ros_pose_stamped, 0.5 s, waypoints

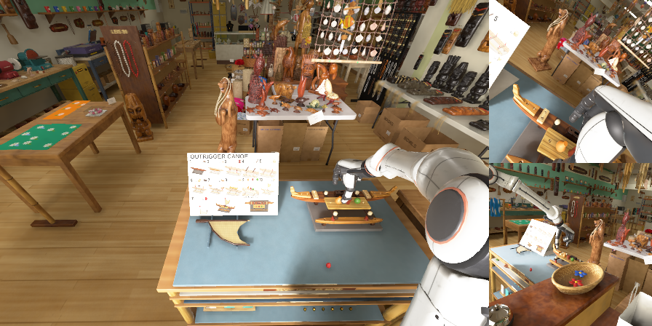R 713 43 199, 0 0 -100, 93 36 0, 55, tips 21 13 177, 21 115 178, 9 62 105, -14 57 93, -31 55 84. Base. Camera 22 190 804, 72 30 -62, 38 -92 0
pose: {position: {x: 0.7134, y: 0.0432, z: 0.1988}, orientation: {x: -0.564, y: -0.826, z: -0.001, w: 0.000}}
gripper: {position: 0.0546}
thumb: {thumb_x: 0.0214, thumb_y: 0.0128, thumb_z: 0.1767}
index: {index_x: 0.0211, index_y: 0.1154, index_z: 0.1782}
middle: {middle_x: 0.0091, middle_y: 0.0619, middle_z: 0.1055}
ring: {ring_x: -0.0140, ring_y: 0.0568, ring_z: 0.0934}
little: {little_x: -0.0307, little_y: 0.0553, little_z: 0.0843}
base: {forward: 0.0000, left: 0.0000, turn_left: 0.000}

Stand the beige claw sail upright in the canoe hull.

pose: {position: {x: 0.6576, y: 0.1547, z: 0.1962}, orientation: {x: -0.581, y: -0.814, z: -0.017, w: 0.013}}
gripper: {position: 0.0313}
thumb: {thumb_x: 0.0213, thumb_y: 0.0268, thumb_z: 0.1767}
index: {index_x: 0.0212, index_y: 0.1005, index_z: 0.1783}
middle: {middle_x: 0.0092, middle_y: 0.0619, middle_z: 0.1054}
ring: {ring_x: -0.0141, ring_y: 0.0569, ring_z: 0.0929}
little: {little_x: -0.0299, little_y: 0.0554, little_z: 0.0838}
base: {forward: 0.0001, left: -0.0002, turn_left: 0.000}
